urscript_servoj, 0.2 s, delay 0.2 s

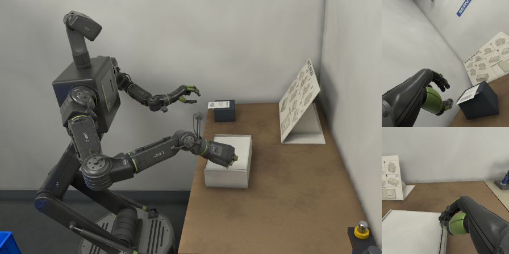R joints 47 63 -52 101 57 -42 74, 571 -268 148, 23 60 -77, 93 -37 -1, 0, tips 15 41 124, 24 50 125, 6 50 125, -10 41 61, -21 40 55. L joints -13 58 -28 126 -63 -64 106, 442 341 129, 82 25 -51, -48 -16 -86, 25, tips 15 -27 124, 23 -67 125, 6 -67 125, -10 -40 66, -21 -39 60. Torso joints 384. Base. Camera 531 -1350 884, -7 87 -48, 99 2 -11
servoj([0.8285, 1.0952, -0.9072, 1.7677, 0.9898, -0.7387, 1.2932]) # right
rq_move(255) # right
set_thumb([0.015, 0.041, 0.124]) # right
set_index([0.024, 0.050, 0.125]) # right
set_middle([0.006, 0.050, 0.125]) # right
set_ring([-0.010, 0.041, 0.061]) # right
set_little([-0.021, 0.040, 0.055]) # right
servoj([-0.2352, 1.0140, -0.4887, 2.1913, -1.1076, -1.1196, 1.8426]) # left
rq_move(188) # left
set_thumb([0.015, -0.027, 0.124]) # left
set_index([0.023, -0.067, 0.125]) # left
set_middle([0.006, -0.067, 0.125]) # left
set_ring([-0.010, -0.040, 0.066]) # left
set_little([-0.021, -0.039, 0.060]) # left
set_torso([0.384])
set_base([0.000, 0.000, 0.0000])

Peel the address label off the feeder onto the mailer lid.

servoj([0.8256, 1.1058, -0.9047, 1.7687, 0.9992, -0.7350, 1.2873]) # right
set_thumb([0.015, 0.045, 0.123]) # right
set_index([0.023, 0.048, 0.125]) # right
set_middle([0.006, 0.049, 0.124]) # right
set_ring([-0.010, 0.040, 0.061]) # right
set_little([-0.020, 0.040, 0.056]) # right
servoj([-0.2101, 0.9879, -0.5092, 2.1376, -1.1353, -1.1052, 1.8667]) # left
set_base([0.000, 0.000, 0.0006])
